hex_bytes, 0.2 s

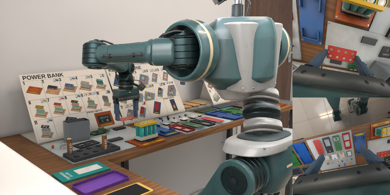R 197 186 1446, 0 100 0, -76 0 -65, 110. L -90 328 1401, 0 100 1, -76 0 -65, 86. Base. Camera 402, 0 17 98, 100 2 0

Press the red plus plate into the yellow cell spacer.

800800800800800800000A1B83F748800800800450800800800
